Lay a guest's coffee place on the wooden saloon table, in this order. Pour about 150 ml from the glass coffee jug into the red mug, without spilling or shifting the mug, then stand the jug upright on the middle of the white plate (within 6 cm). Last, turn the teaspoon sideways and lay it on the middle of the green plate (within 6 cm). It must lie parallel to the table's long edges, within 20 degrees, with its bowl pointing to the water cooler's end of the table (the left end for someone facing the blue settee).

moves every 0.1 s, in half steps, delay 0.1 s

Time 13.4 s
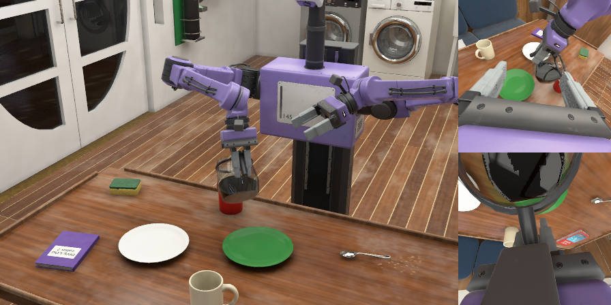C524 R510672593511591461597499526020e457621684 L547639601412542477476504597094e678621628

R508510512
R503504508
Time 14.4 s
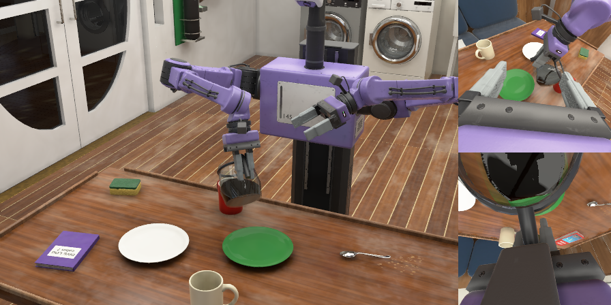C524 R511673594512591460596500528020e456622685 L547639601412542477476505597094e678621628

hold
hold
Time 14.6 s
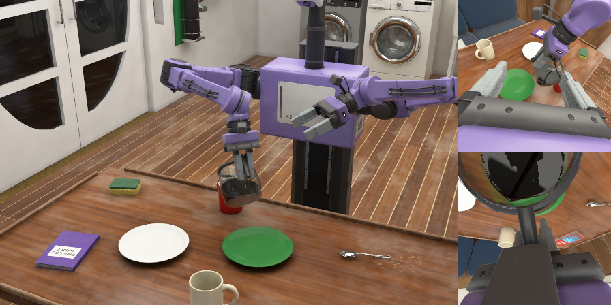C524 R511673594512591460596500528020e456622685 L547639601412542477476505597094e678621628

hold
R499492506498500501500
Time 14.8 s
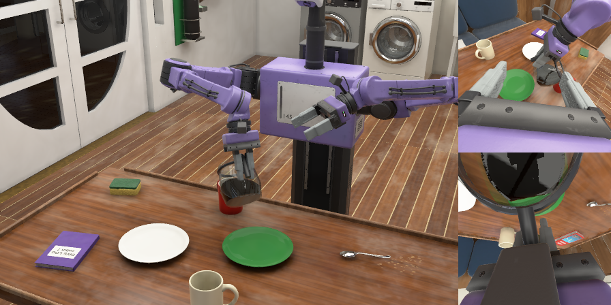C524 R511673594512591460596500528020e456622685 L547639601412542477476505597094e678621628

R498490508494498502500
R496486512486498500500
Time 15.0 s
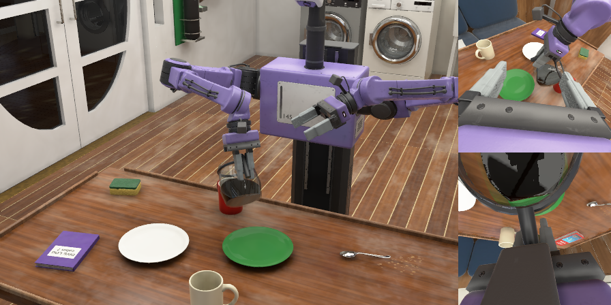C524 R511673594512590459596500528020e456622685 L547639601412542477476504597094e678621628

R495482518477498498500
R493478522472498495500
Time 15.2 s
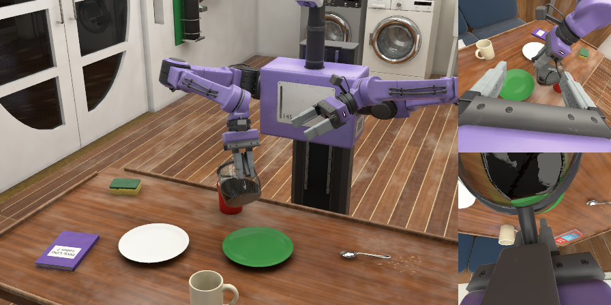C524 R511672595513588453596502529020e453623688 L547639601412542477476504597094e678621628

R494476526470498491500
R493476529470498491500
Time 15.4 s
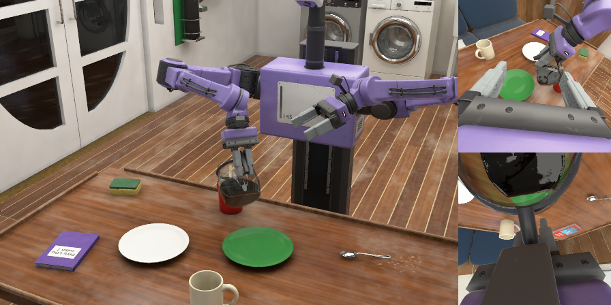C524 R510671597514584448596502529020e452624690 L547639601412542477476504597094e678621628

R491476530470500491500
R493478529474500494500
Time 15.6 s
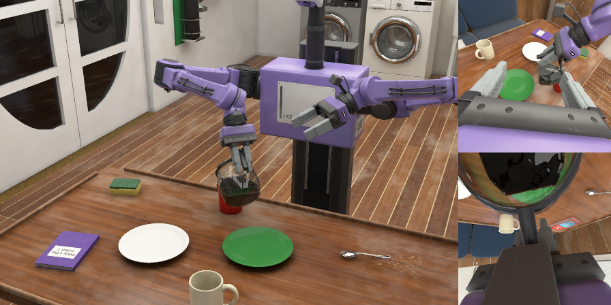C524 R509670598516579441596502529020e449625695 L547639601412542477476504597094e678621628

R495480525478500493500
R497484521484500494500
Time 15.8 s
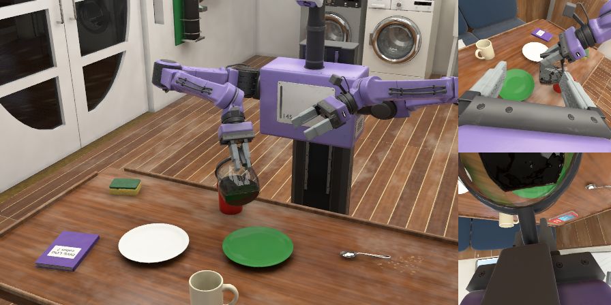C524 R509668601518574435596502529020e446627700 L547639601412542477476504597094e678621628

R498488516487500495500
R497488514489500498500
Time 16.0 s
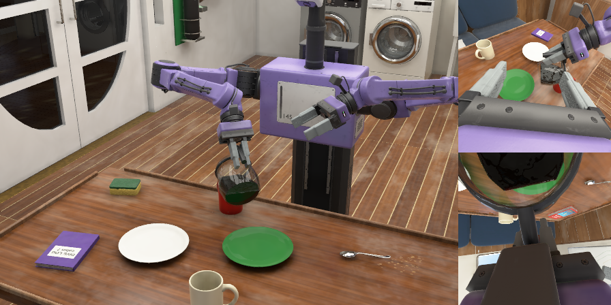C524 R509667602519570431596502529020e445629704 L547639601412542477476504597094e678621628

R499490513489500498500
R498488511489500498500
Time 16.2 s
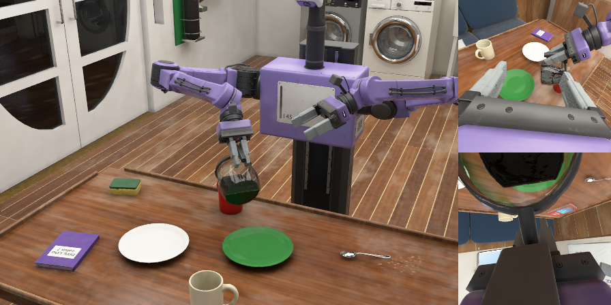C524 R508666603520567428596503529020e444630707 L547639601412542477476504597094e678621628

R498490511489500498500
R496490512489500498500
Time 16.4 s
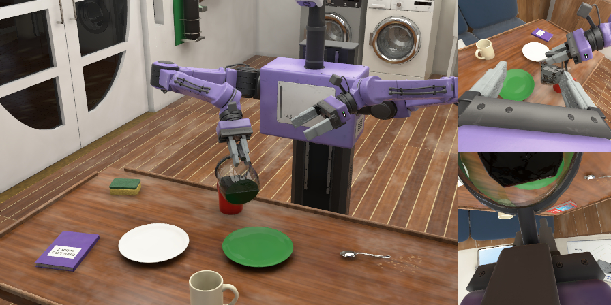C524 R508666604520564426596503529020e443631709 L547639601412542477476505597094e678621628

R497490514491500497500
R498490511491500497500
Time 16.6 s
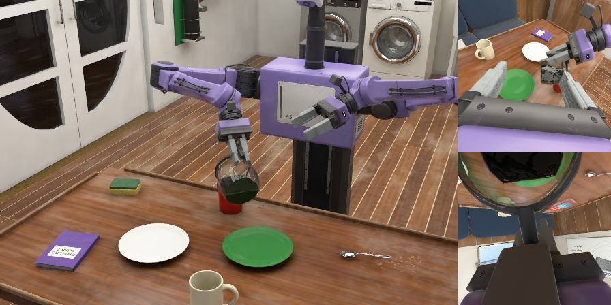C524 R508665604521563425596503529020e443631709 L547639601412542477476505597094e678621628

R500492510492500498500
R498494508494500499500
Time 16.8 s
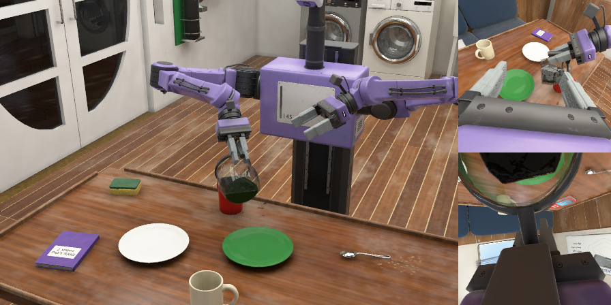C524 R508665605521560423596503528020e442632712 L547639601412542477476505597094e678621628

hold
R499496503
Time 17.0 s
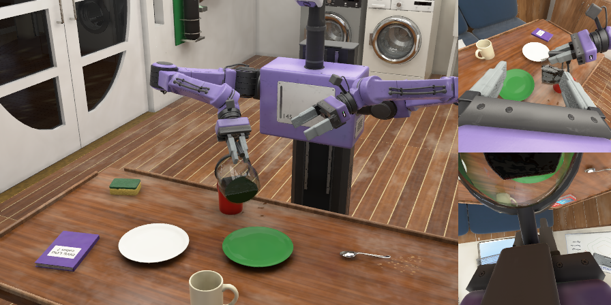C524 R508664606521559422596503528020e442633713 L547639601412542477476505597094e678621628

hold
hold
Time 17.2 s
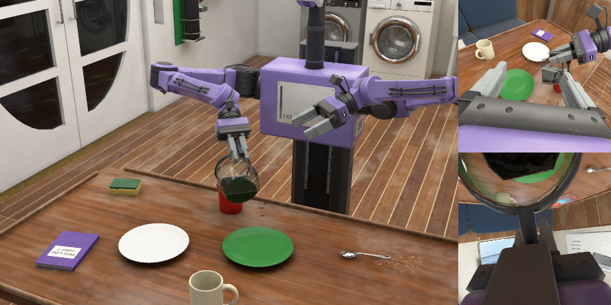C524 R508664606522559422596503529020e442633713 L547639601412542477476505597094e678621628

hold
hold
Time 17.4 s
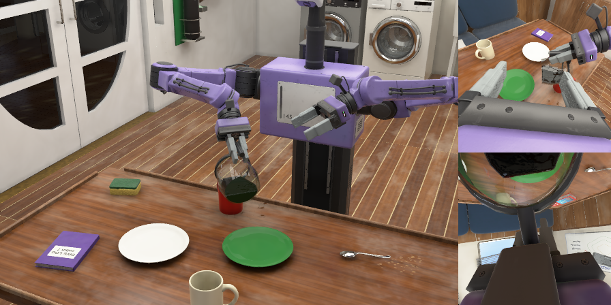C524 R508664606522559422596503529020e442633713 L547639601412542477476505597094e678621628

hold
R501500497503500501500
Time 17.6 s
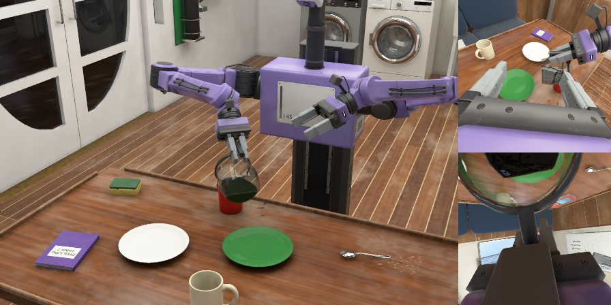C524 R508664606522559422596503529020e442633713 L547639601412542477476505597094e678621628

R503504491509500503500
R505510482521500505500
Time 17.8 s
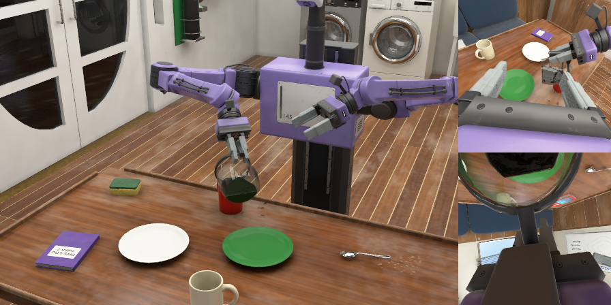C524 R508664605521559422596503529020e442633713 L547639601412542477476505597094e678621628

R509514474531500510500
R510518469539500512500e528470421
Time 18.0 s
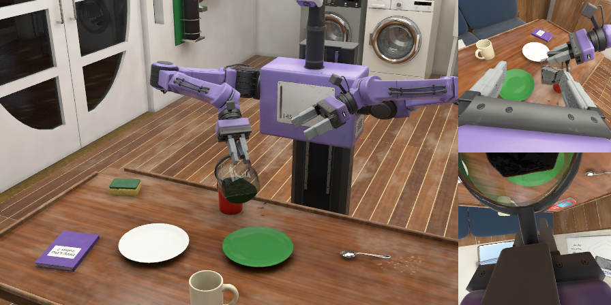C524 R508666603520566428596502529020e443630708 L547639601412542477476505597094e678621628

R512520468542500513500e536470413
R511518471542500513500e541470414
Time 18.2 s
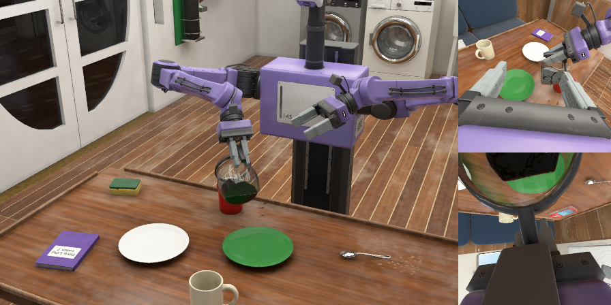C524 R509668601518575436596503529020e446628701 L547639601412542477476505597094e678621628

R509516474541500511500e544466422
R508514480534500511500
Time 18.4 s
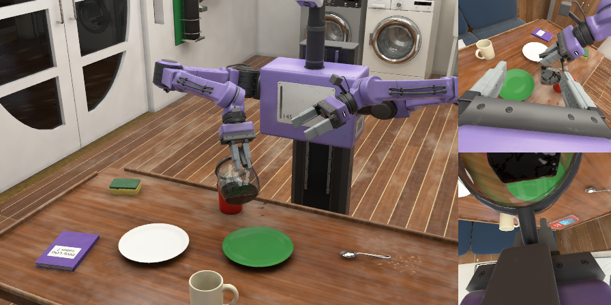C524 R509669598515582445596502529020e449625695 L547639601412542477476505597094e678621628

R505508487526500506500
R506504494515500504500
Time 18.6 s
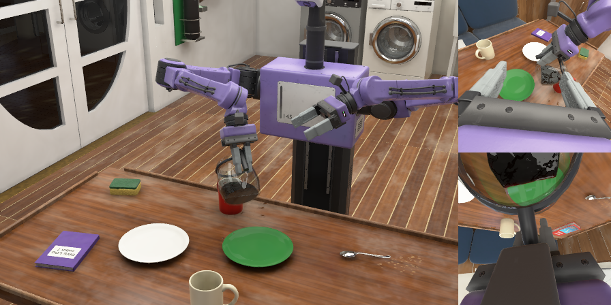C524 R510670597513586450596502529020e451624692 L547639601412542477476505597094e678621628

R502500499
R501498502504500502500
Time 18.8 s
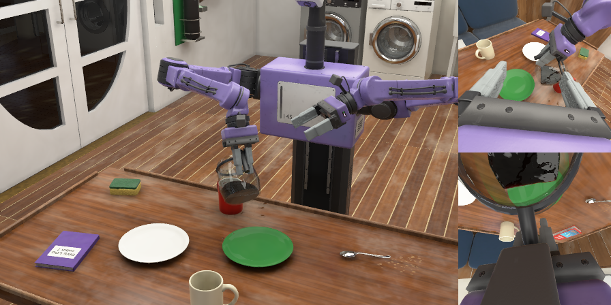C524 R510671597513588454596502530020e453623690 L548639601412542477476505597094e678621628

hold
hold
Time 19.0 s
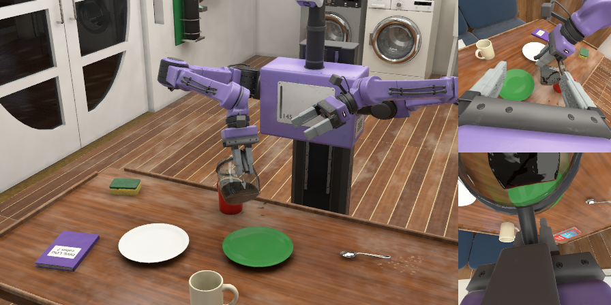C524 R510671597512588454595502530020e453623689 L547639601412542477476505597094e678621628

hold
hold
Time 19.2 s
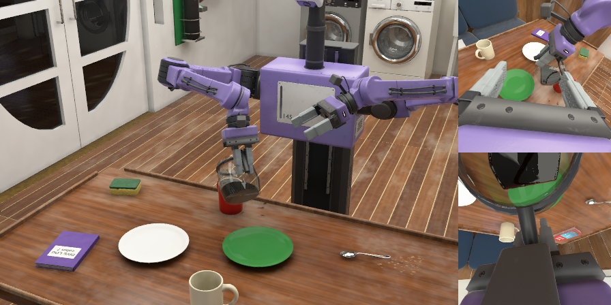C524 R510671597512588454595502530020e453622689 L547639601412542477476505597094e678621628

hold
hold
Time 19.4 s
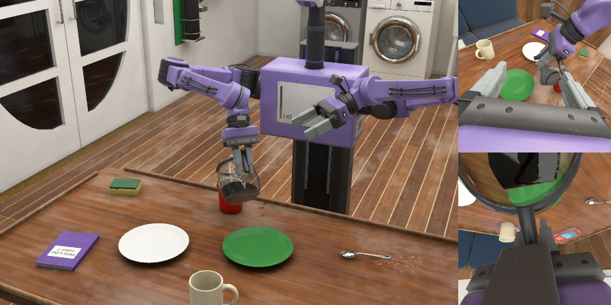C524 R510671597512588454595502530020e453622689 L547639601412542477476505597094e678621628

R498498497504498502500
R496498493507494503500
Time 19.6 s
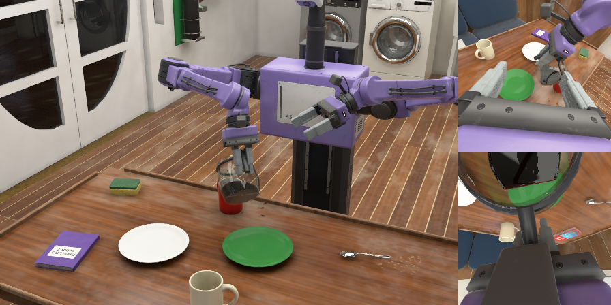C524 R510671597512588454595502530020e453622689 L547639601412542477476505597094e678621628

R493498486512488504500
R488500479515482504500
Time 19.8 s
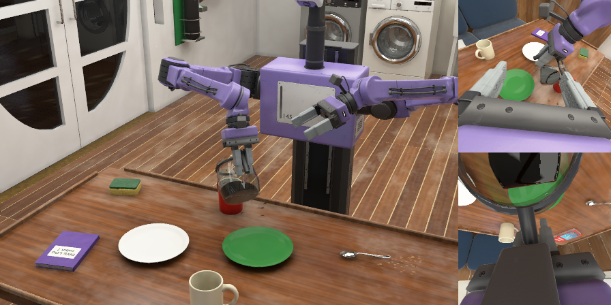C524 R510671596512589456595502531020e454622688 L547639601412542477476505597094e678621628

R484502470520476508500
R479504466522470512500
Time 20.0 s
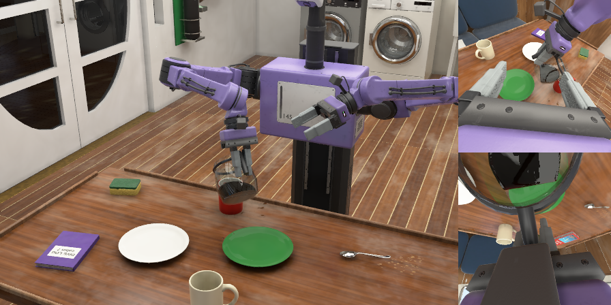C524 R509671594513591462593502537020e456622685 L547639601412542477476505597094e678621628

R474506462526464514500
R469508461528458517500
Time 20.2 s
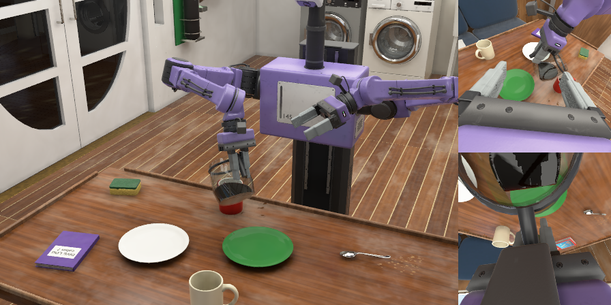C524 R507672591513594469589503546020e459621681 L547639601412542477476505597094e678621628

R463512463530456519500
R459516465531454520500
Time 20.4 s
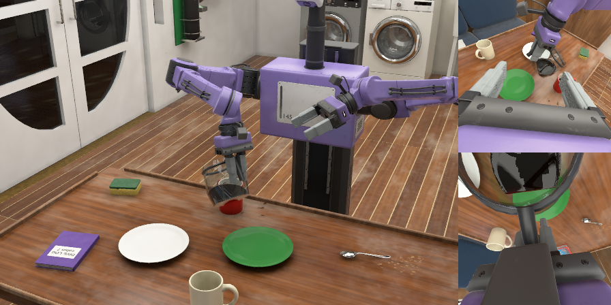C524 R504673587512597478583503556020e464620676 L547639601412542477476505597094e678621628

R458520470530454523500
R456522474530454526500
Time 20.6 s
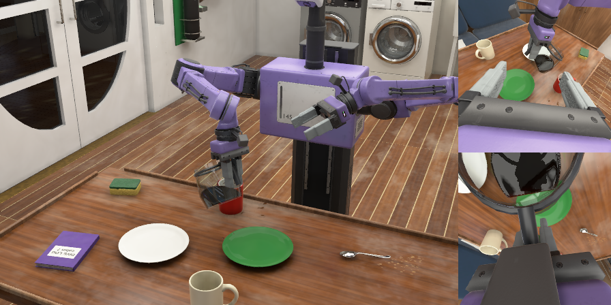C524 R501675585508599487575502566020e469620671 L547639601412542477476505597094e678621628

R453524481526454528500
R451526485526454531500
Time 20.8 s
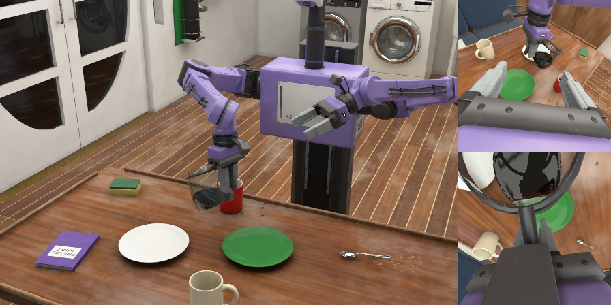C524 R497677583503600495566502575020e475620667 L547639601412542477476505597094e678621628

R447530490524454532500
R444534492522452533500
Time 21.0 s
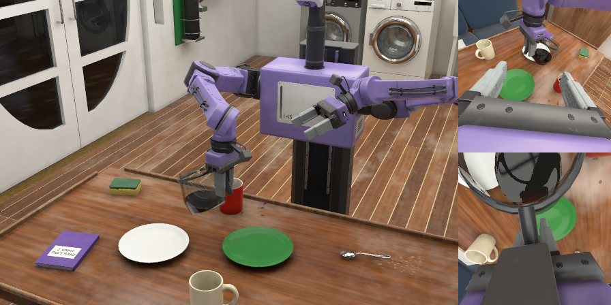C524 R493679582495600502557502582020e480621664 L547639601412542477476505597094e678621628

R442538496521452534500
R438540498517452537500
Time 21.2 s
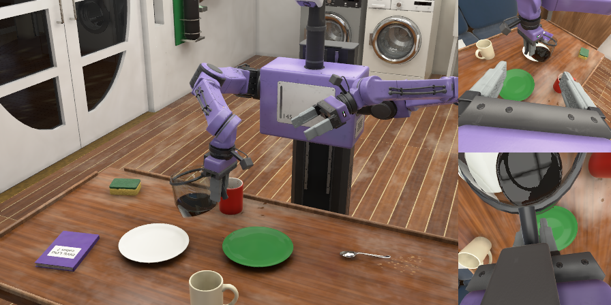C524 R489683581486599506545501589020e484623661 L547639601412542477476505597094e678621628

R433542502514452534500
R430546504512452533500
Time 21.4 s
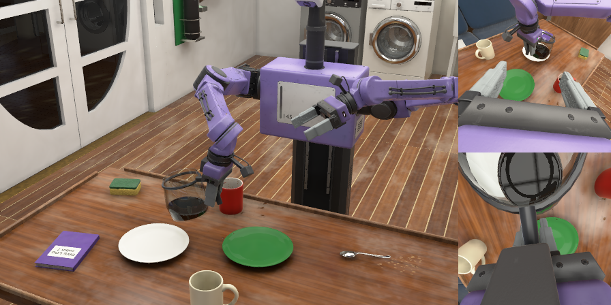C524 R484686581477597507534501594020e486624660 L547639601412542477476505597094e678621628

R430552507509450528500
R431556508507450524500
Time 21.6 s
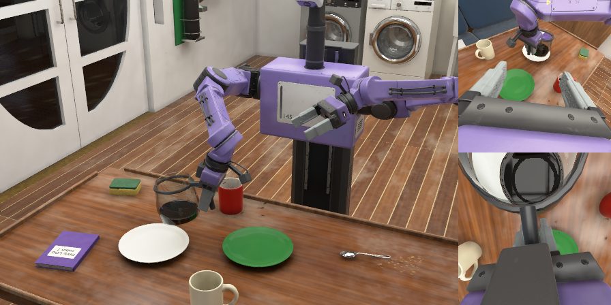C524 R479690581469595506521501598021e485625660 L547639601412542477476505597094e678621628

R435560508504454517500
R442564508502458513500
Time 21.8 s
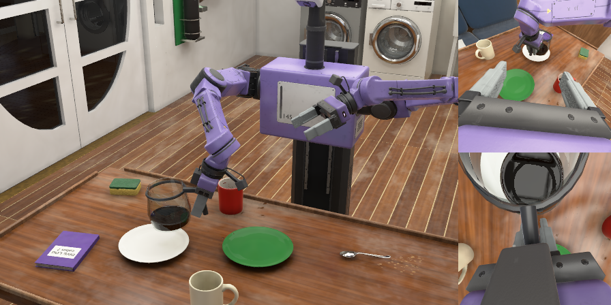C524 R475694582464593504511500599021e483625661 L547639601412542477476504597094e678621628

R451564506501466509500
R461564507501472504500
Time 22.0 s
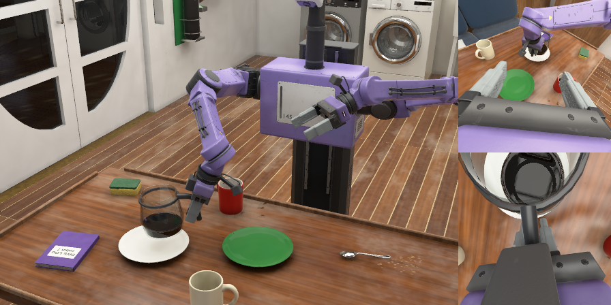C524 R469700582461592499497500600020e478627663 L547639601412542477476505597094e678621628

R472556505499482503500
R482548502499488503500
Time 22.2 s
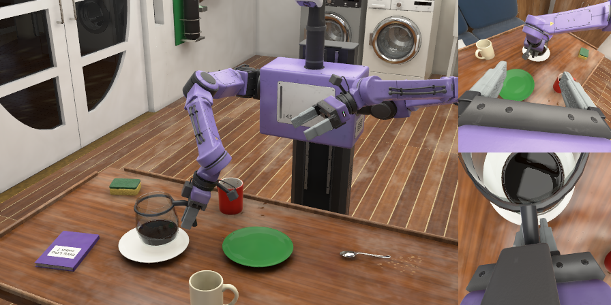C524 R467704582461592497492500600020e477628663 L547639601412542477476504597094e678621628

R489534502
R497524502
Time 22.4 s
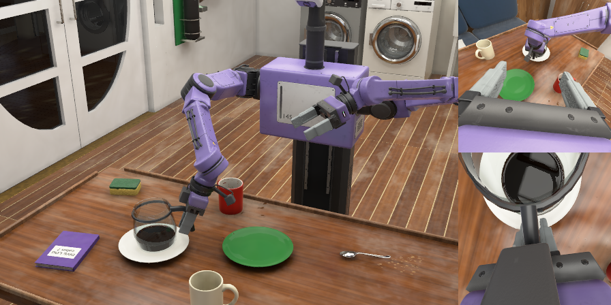C524 R465708582461592495489500599020e475631664 L547639601412542477476505597094e678621628

R501516502
hold
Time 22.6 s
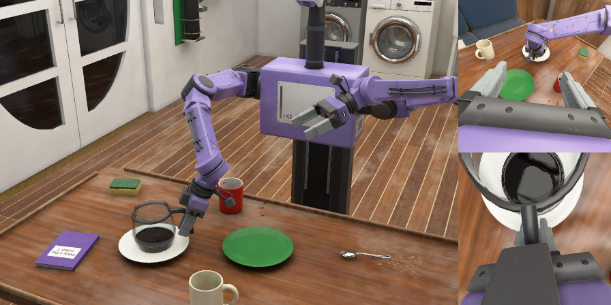C524 R465709583459591495489500599020e475631664 L548639601412542477476505597094e678621628

R501510502
hold
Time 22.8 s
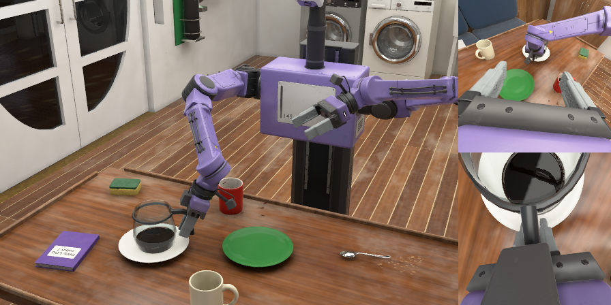C524 R466710583458591495488500599021e476632663 L548639601412542477476505597094e678621628

R498506501
hold
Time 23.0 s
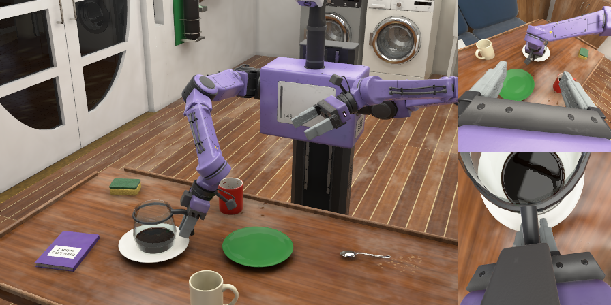C524 R466710583458591495488500599020e476632663 L548639601412542477476505597094e678621628

hold
hold
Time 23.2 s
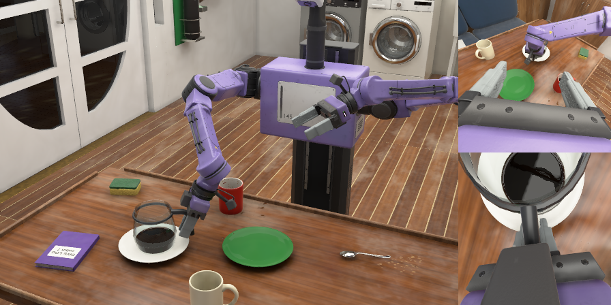C524 R466710583458591495488500599020e476632663 L548639601412542477476505597094e678621628

R500498500500500500500
hold
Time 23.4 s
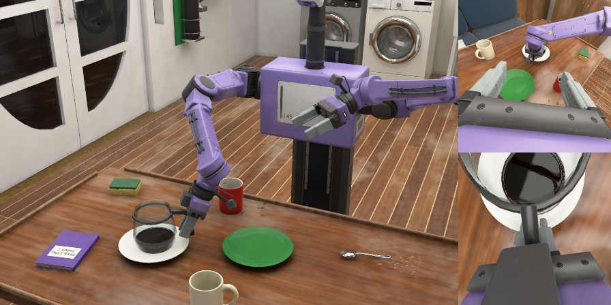C524 R466710583458591495488501599020e476632663 L548639601412542477476505597094e678621628

hold
hold
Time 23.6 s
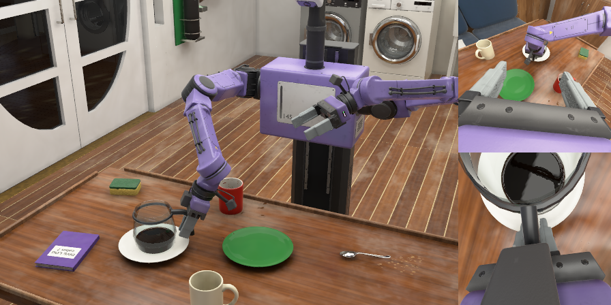C524 R466710583458591495488501599020e476632663 L547639601412542477476505597094e678621628

hold
hold
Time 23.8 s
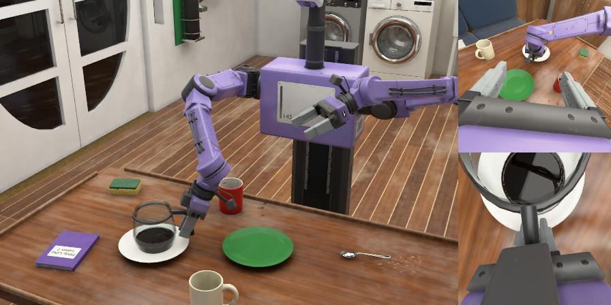C524 R466710583458591495488501599020e476632663 L547639601412542477476505597094e678621628

hold
hold
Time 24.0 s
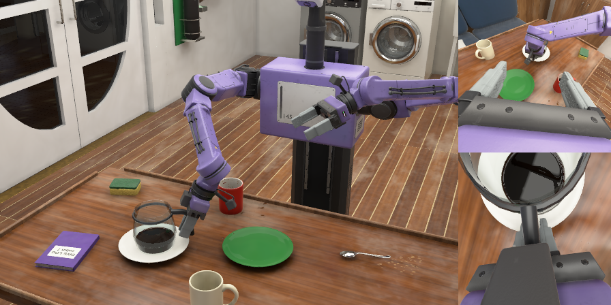C524 R466710583458591495489501599020e476632663 L547639601412542477476505597094e678621628

hold
hold
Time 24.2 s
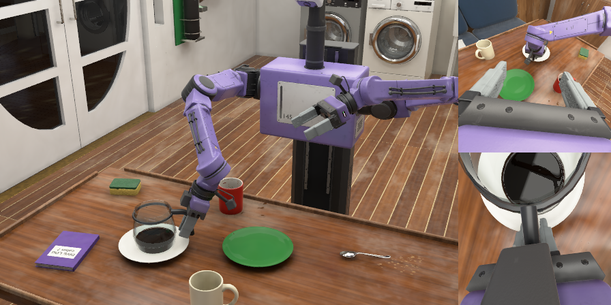C524 R466710583458591495489501599020e476632663 L547639601412542477476505597094e678621628

hold
hold
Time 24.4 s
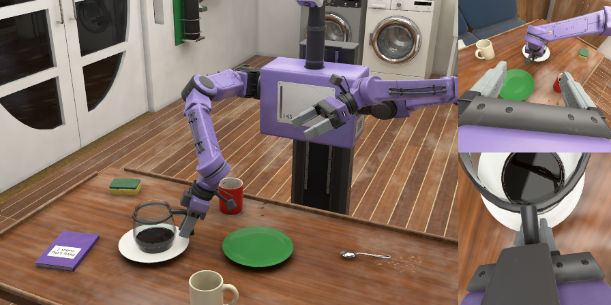C524 R466710583458591495489501599020e476632663 L547639601412542477476505597094e678621628

R500498500500500500530 L508506494501500497500
R500500500 L518516488500502493500
